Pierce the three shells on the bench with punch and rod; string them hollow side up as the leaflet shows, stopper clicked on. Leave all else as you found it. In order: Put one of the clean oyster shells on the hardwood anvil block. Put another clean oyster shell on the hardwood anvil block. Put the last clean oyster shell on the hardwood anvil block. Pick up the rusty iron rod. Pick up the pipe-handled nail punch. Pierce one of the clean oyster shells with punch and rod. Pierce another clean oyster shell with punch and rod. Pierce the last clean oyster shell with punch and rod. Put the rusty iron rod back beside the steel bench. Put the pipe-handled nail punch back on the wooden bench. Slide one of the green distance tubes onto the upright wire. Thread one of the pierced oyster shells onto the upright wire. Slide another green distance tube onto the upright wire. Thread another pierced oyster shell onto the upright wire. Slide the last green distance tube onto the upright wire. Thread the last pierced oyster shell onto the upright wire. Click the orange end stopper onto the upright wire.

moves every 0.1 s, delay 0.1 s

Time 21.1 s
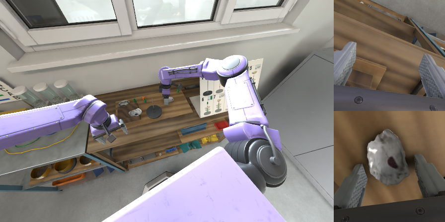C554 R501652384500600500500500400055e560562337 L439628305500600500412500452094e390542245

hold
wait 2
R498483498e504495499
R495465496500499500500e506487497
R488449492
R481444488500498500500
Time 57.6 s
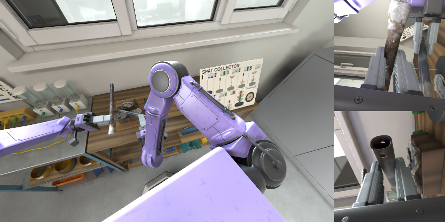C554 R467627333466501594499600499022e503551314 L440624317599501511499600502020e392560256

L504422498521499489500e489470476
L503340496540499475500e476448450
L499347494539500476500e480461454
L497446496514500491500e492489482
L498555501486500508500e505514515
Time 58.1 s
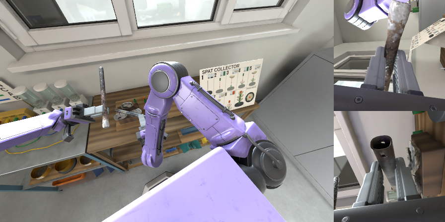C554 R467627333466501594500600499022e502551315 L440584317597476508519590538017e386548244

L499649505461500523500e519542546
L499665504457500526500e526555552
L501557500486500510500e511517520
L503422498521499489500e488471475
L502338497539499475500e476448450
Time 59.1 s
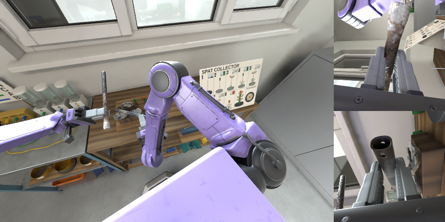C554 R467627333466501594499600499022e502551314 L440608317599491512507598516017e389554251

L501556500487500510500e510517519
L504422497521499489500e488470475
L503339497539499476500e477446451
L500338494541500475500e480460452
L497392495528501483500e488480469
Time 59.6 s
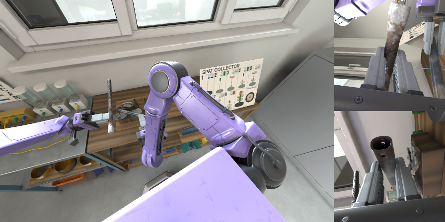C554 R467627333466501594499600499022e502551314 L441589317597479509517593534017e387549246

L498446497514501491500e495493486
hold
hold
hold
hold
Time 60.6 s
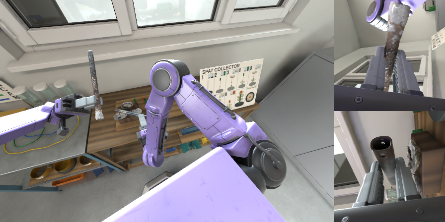C554 R467626332463502593500600499022e504550314 L440575317595470504525586545017e386548243

R500502500
R500502499
R500501499
hold
hold
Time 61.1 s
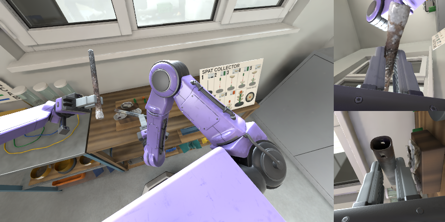C554 R467626332463501593499600499022e503550314 L440575318595470503525586545017e386548244

L501552500487500509500
L500609500471500519500e511519527
L498668496456500528500e520539545
L495668493457500528500e525548546
L499559495486500511500e509515516
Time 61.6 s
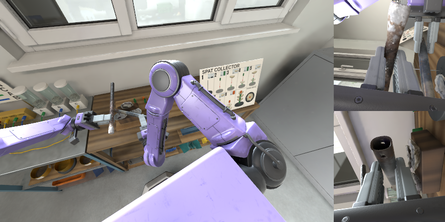C554 R467627332462501593499600499022e503550314 L440624317600501509499600503019e392560257

L503424503520499489500e490473479
L504342506539499476500e480450457
L502349502539500477500e483462460
L500447498514500492500e494488486
L499556499486500508500e506513515
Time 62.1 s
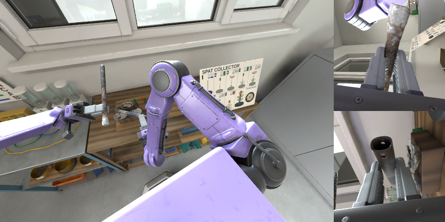C554 R467627333463501593500600499022e503551315 L440583318597477506519590539017e387549246

L497651497461500523500e518540541
L495666494457500526500e523552545
L498558496486500510500e509516516
L503423503521499489500e489472477
L504341506540499476500e479450456
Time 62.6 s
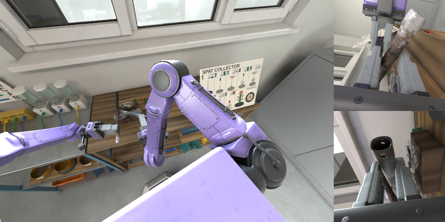C554 R467627332463501593499600499022e503550314 L440619317600498509501600509019e391558255

L502348502538500476500e483462460
L500446499514501491500e494488485
L499555499486500508500e506514516
L497649497461500523500e517540540
L494665493457500527500e523551545
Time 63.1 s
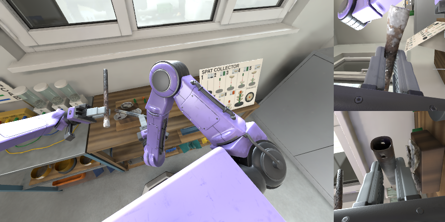C554 R467627332462501593500600499022e503550314 L440608318599491509507598517017e390555253

L498557496486500510500e508516515
L503422503521499489500e490471478
L504340506540499475500e479451456
L502348502539500476500e483462459
L500445498515500491500e493489485
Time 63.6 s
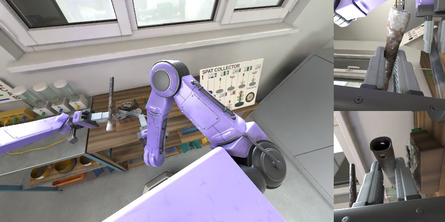C554 R467627332463501593500600499022e503550315 L441589318598480507517593534017e388550247

L499555499486500508500e505514515
L497648497462500523500e516541540
L495665494458500527500e524551546
L499557496486500510500e509516516
L503421503521499489500e490471478
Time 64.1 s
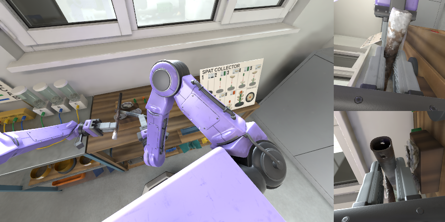C554 R467627332462502593500600498022e504550314 L440630316600504508496600501025e393563258

L504340506538499476500e479449456
L503338502540501475500e483460458
L500392498528501483500
L499447498
hold
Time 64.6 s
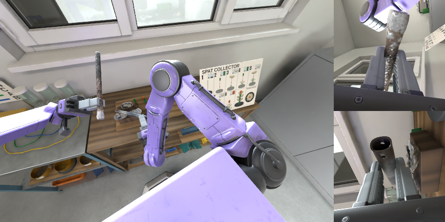C554 R467627332462502593501600498022e503550315 L440576318596473503523587544017e386548244

hold
hold
hold
hold
R500489500 L518498504503501501500
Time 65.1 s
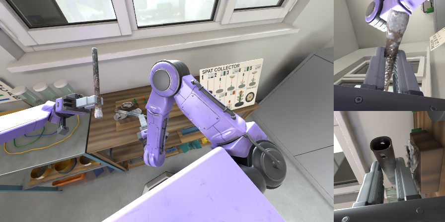C554 R467627332462502593501600498022e503550314 L440576318596472503524586544017e386548244

R502480500 L535498509504503504500
R513478503500500501500e517479506 L549498512505504505500
R526484507 L548498512505504506500
R535492511500500501500 L533498508
R538497512499500501500e514489505 L515498503
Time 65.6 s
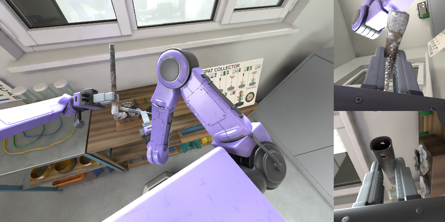C554 R474620334462502592500600498022e509543316 L457576322598478497521585548017e394545252

R538501512499500501500e512494506
R536504510e508499506
R524511507500500501500
R513516504
R503516501
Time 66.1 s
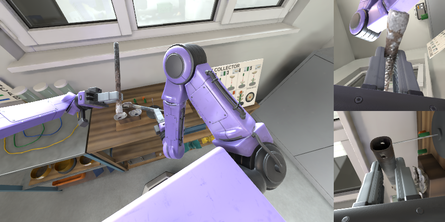C554 R488623338461503592499600496022e511544318 L458576322598478497520585548017e394545252

R500511499
R499506498
R500502499
hold
hold
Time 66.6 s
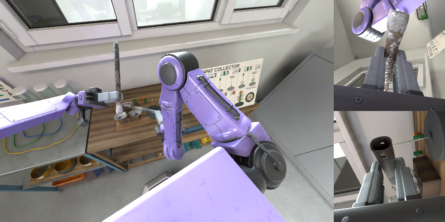C554 R488627338462502592498600497022e509547318 L458576322598478497520585548017e394545252

hold
hold
L500551501486500507500e507511514
L499608502470500515500e514529529
L497667500454500522500e522557544
L495667498454500522500e525570542
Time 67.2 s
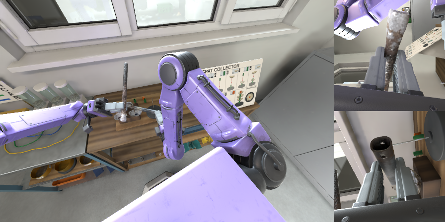C554 R488626338462502592498600497022e509547318 L457607323600493501507598519017e398554261

L499559497485500508500e509524515
L504425500522499491500e490464481
L505344502543499481500e480432461
L503350499542500482500
L500448497515500494500
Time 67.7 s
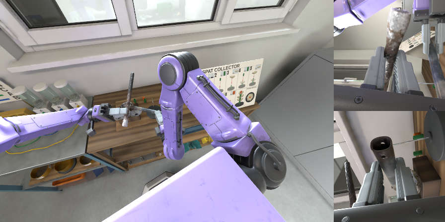C554 R488627339462502592498600497022e509547318 L458589323599485499514592537017e396547256

L498555499485500507500e505519514
L496649501458500518500e519555539
L495664499454500521500e525570542
L500558498485500508500e510523515
L504423500523499491500e489464480
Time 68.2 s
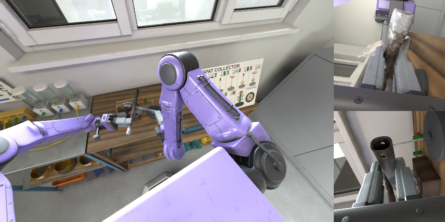C554 R488627338462503592498600496022e509547318 L457630322600502501498600499027e402565266

L505343502543499482500e480431461
L503350499542500482500e483444461
L500447498515500494500e494481486
L498554499485500507500e506517514
L496647500458500519500e518554538
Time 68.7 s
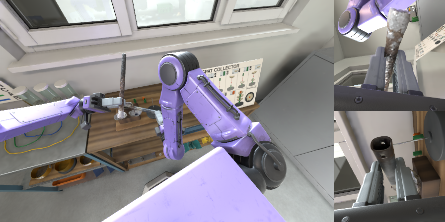C554 R488627339462503592499600497022e509547319 L458593323599487500512594533016e396549258

L496663498454500521500e524572542
L500557498485500508500e508524514
L504423501523499491500e489464480
L505342503543498482500e480430461
L503349499542500482500e484444462
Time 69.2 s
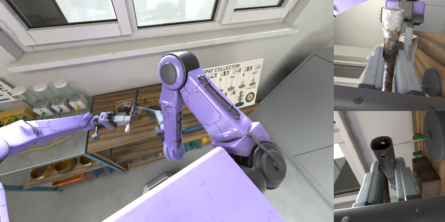C554 R488627338462503592499600497022e509547318 L458602323600490501509597524017e398552259

L500447497514500494500e494481485
L498554499484501507500e506518514
L496647501458500519500e518554538
L495662499454500521500e523571541
L500556498485499508500e507524514
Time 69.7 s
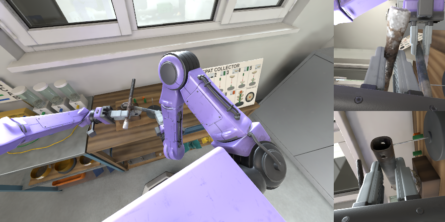C554 R488627338462503592498600496022e509547317 L457624322600501501499600501019e401562265

L504423500523499491500e489464480
L505342502544498481500e480431461
L503349499542500481500e483445462
L500446498515500493500e494482486
L498553500485501507500e506518514
